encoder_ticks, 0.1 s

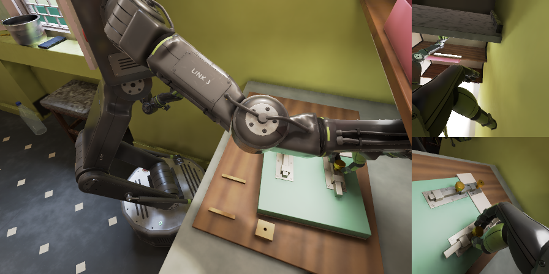R joints 47 58 -26 45 92 -102 -103, 438 -523 884, 0 -1 -100, 15 99 -1, 23, tips 15 28 124, 24 65 126, 6 66 125, -10 41 66, -21 39 60. L joints -5 34 -79 71 -133 -101 25, 228 188 798, 62 28 73, -45 89 3, 96, tips 15 12 123, 21 -106 124, 4 -106 125, -13 -107 122, -28 -104 102. Torso joints 432. Base. Camera -2 -711 1344, 24 65 -72, 92 -38 -3
2583,2707,1754,2562,3097,890,877,23,15,28,124,24,65,126,6,66,125,-10,41,66,-21,39,60,1994,2431,1144,2854,537,902,2328,96,15,12,123,21,-106,124,4,-106,125,-13,-107,122,-28,-104,102,432,0,0,2048

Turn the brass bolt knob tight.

2556,2718,1771,2587,3111,911,913,5,16,40,121,23,58,124,6,61,123,-10,41,64,-21,39,58,1994,2431,1144,2854,537,902,2327,96,15,12,123,21,-106,124,4,-106,125,-13,-107,122,-28,-104,102,432,0,0,2048
